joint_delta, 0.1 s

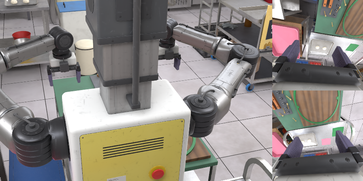R joints 97 55 -87 98 96 -98 44, 532 -319 1281, 0 0 -100, 0 -100 0, 94. L joints 98 31 -85 102 99 -97 71, 505 107 1295, 0 0 -100, 0 -100 0, 94. Torso joints 595. Base. Camera -760 201 1982, 82 -25 -51, -28 -96 1

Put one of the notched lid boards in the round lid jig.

R500500500499500500500500 B505500490
